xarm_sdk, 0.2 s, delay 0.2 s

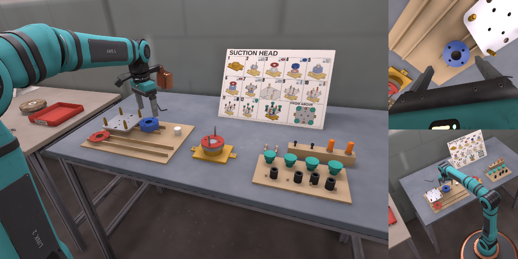R 617 210 927, 0 -1 -100, 23 97 -1, 100. Camera 60 -453 1315, 68 53 -51, 58 -81 -8
arm.set_servo_cartesian([616.5, 210.3, 927.0, -179.4, 0.3, 166.6])
arm.set_gripper_position(770)

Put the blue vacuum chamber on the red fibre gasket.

arm.set_servo_cartesian([617.0, 220.0, 902.9, -180.0, 0.2, 166.5])
